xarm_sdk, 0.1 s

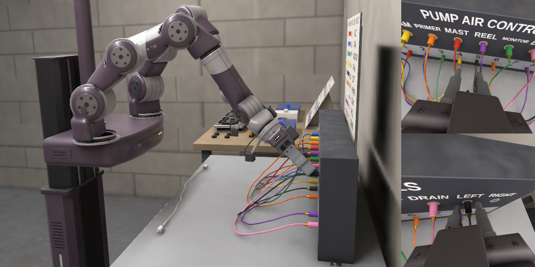R 645 -170 180, 73 -23 -65, 1 -94 34, 29. L 568 51 194, 70 6 -71, 1 -100 -8, 29. Base. Camera 666 -1245 510, -27 94 -21, 96 26 -3
right.set_servo_cartesian([645.4, -170.5, 179.5, 152.3, -42.9, 20.1])
right.set_gripper_position(266)
left.set_servo_cartesian([567.8, 50.6, 194.2, -173.4, -44.4, -4.1])
left.set_gripper_position(263)
base.move(0.0, 0.0, 0.0)

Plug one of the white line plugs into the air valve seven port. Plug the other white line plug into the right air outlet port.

right.set_servo_cartesian([643.8, -170.6, 180.7, 152.2, -42.9, 20.2])
left.set_servo_cartesian([566.7, 51.4, 194.3, -173.4, -44.4, -3.9])
base.move(-0.2, 0.0, 0.0)
